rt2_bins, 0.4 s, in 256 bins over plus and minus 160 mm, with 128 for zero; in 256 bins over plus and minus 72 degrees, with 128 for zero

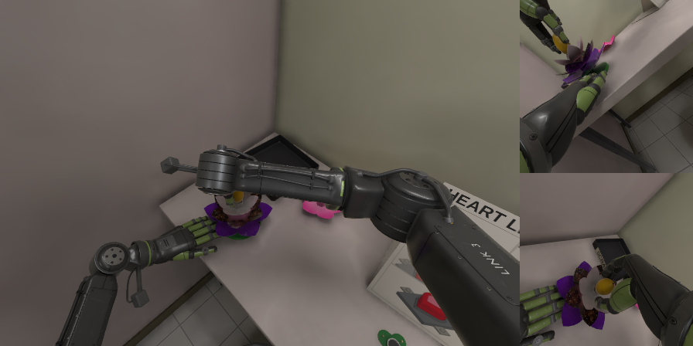R 466 116 913, 0 0 -100, 100 -10 0, 43, tips 15 18 124, 24 75 125, 6 75 125, -10 40 66, -21 39 59. L 369 213 747, 22 -26 -94, -61 71 -35, 30, tips 56 -104 74, 27 -144 96, 4 -153 102, -17 -145 97, -40 -123 85. Base. Head 7 49. Camera 98 11 1418, 66 8 -75, 12 -99 0

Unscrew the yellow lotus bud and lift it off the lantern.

0 127 128 129 128 127 63 166 128 133 128 128 124 128 128 125 129 128 128 128 128 128 128 128 128 128 128 128 128 215 128 128 128 128 128 128 128 128 128 128 128 128 128 128 128 128 128 128 128 128
